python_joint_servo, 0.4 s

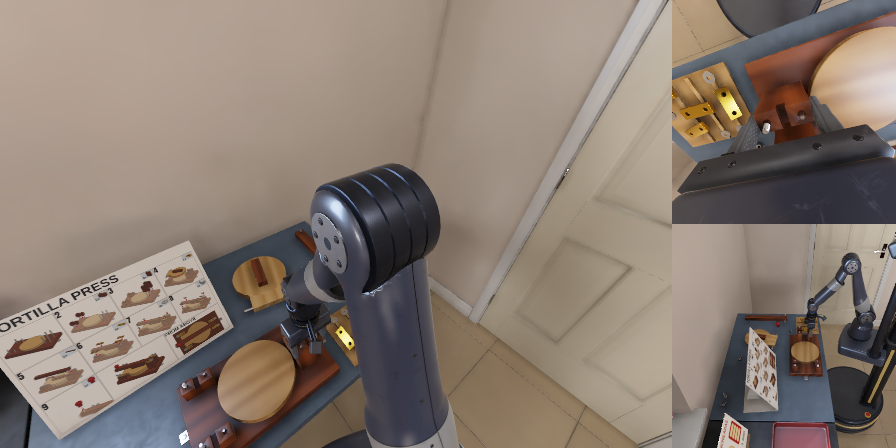R joints -19 30 112 0 38 -4, 379 114 907, 0 1 -100, -39 92 0, 69. Torso joints 527. Base. Camera 25 133 1566, 76 -20 -61, -25 -97 0
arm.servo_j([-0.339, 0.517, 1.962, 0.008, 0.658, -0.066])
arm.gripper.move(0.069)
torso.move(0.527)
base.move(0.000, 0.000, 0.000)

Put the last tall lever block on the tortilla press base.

arm.servo_j([-0.339, 0.519, 1.964, 0.010, 0.655, -0.068])
arm.gripper.move(0.082)
